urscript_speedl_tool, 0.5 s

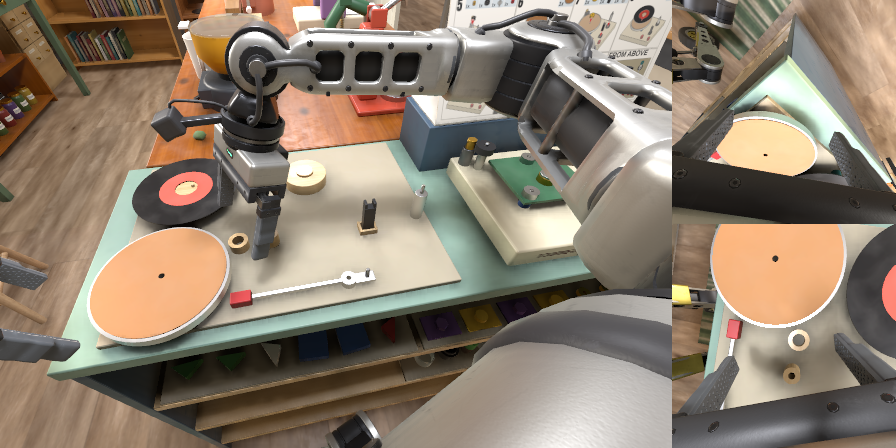R -131 314 287, -27 94 -20, -57 1 82, 110. L -322 316 155, 22 95 22, -72 0 69, 110. Base. Head -32 48. Camera 391, 0 74 67, 100 0 0

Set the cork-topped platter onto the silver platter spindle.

speedl(in_tool([0.027, 0.025, 0.046, 0.01, 0.01, -0.04]), a=5) # right
rq_move(1) # right
speedl(in_tool([-0.013, 0.009, 0.039, 0.09, -0.04, 0.27]), a=5) # left
rq_move(0) # left
set_base([0.000, 0.000, 0.000])
set_head([0.00, 0.00])
